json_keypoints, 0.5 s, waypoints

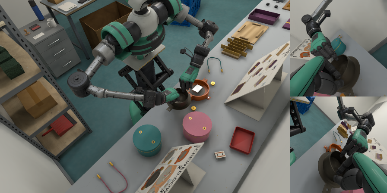R 403 -208 964, 9 21 -97, -1 98 21, 0, tips 16 42 124, 16 54 126, 6 44 64, -10 41 57, -22 41 52. L 404 -104 965, 9 -21 -97, 0 98 -21, 0, tips 15 -40 124, 16 -52 126, 6 -44 64, -9 -41 57, -21 -41 52. Base. Camera 798 -669 1778, -51 38 -77, 72 68 -13
{"right": {"points": [392.1, -233.2, 1080.9, 402.9, -218.1, 961.9, 402.7, -198.6, 966.1], "thumb": [15.7, 42.4, 123.9], "index": [16.2, 54.0, 125.8], "middle": [6.1, 43.7, 64.1], "ring": [-10.2, 41.3, 57.0], "little": [-21.7, 41.2, 51.8]}, "left": {"points": [393.9, -78.4, 1081.5, 404.2, -93.9, 962.6, 404.2, -113.4, 966.8], "thumb": [15.4, -40.1, 124.0], "index": [16.4, -51.8, 125.7], "middle": [6.4, -44.4, 63.7], "ring": [-9.4, -40.6, 57.0], "little": [-21.4, -40.6, 51.8]}, "base": [0.0, 0.0, 0.000]}

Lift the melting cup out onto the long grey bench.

{"right": {"points": [386.6, -294.3, 1042.5, 396.9, -279.6, 923.4, 396.7, -260.1, 927.5], "thumb": [16.7, 56.7, 117.9], "index": [20.1, 35.7, 118.1], "middle": [6.1, 44.3, 63.3], "ring": [-10.1, 42.8, 55.6], "little": [-21.5, 41.8, 50.7]}, "left": {"points": [387.8, -138.5, 1043.7, 398.6, -154.6, 924.8, 398.7, -174.1, 929.2], "thumb": [16.5, -56.1, 118.0], "index": [20.5, -33.0, 117.8], "middle": [6.4, -44.8, 62.3], "ring": [-10.0, -43.3, 55.4], "little": [-21.2, -41.5, 50.9]}}
